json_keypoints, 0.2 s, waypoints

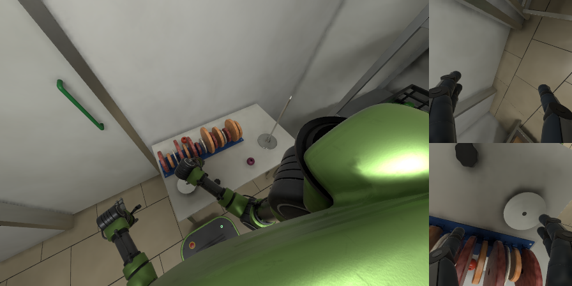R 445 -98 120, 15 6 -99, -40 91 -1, 126, tips 0 -72 145, 12 72 146, -12 71 146. L 448 327 43, 60 18 -78, -75 -21 -63, 126, tips 0 75 145, 12 -74 147, -12 -74 147. Base. Head -29 56. Camera 95 -34 922, 49 -27 -83, -48 -88 0
{"right": {"points": [427.1, -105.4, 238.9, 474.4, -165.2, 120.8, 415.3, -31.6, 119.9], "thumb": [0.0, -72.4, 145.3], "index": [11.5, 72.1, 146.1], "middle": [-11.5, 71.1, 146.3]}, "left": {"points": [375.7, 305.2, 135.9, 393.6, 311.3, -3.3, 502.8, 342.0, 88.7], "thumb": [0.0, 75.2, 145.4], "index": [11.5, -74.1, 146.5], "middle": [-11.5, -74.1, 146.5]}, "base": [0.0, 0.0, 0.000], "head": [-0.499, 0.971]}

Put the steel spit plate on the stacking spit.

{"right": {"points": [427.5, -44.0, 187.9, 476.7, -100.9, 69.2, 414.3, 31.2, 69.9], "thumb": [0.0, -87.6, 138.1], "index": [11.5, 87.4, 138.7], "middle": [-11.5, 86.1, 139.0]}, "left": {"points": [376.1, 305.5, 135.8, 394.0, 311.5, -3.4, 503.2, 342.3, 88.7]}, "base": [0.0, -0.3, 0.000], "head": [-0.487, 0.977]}
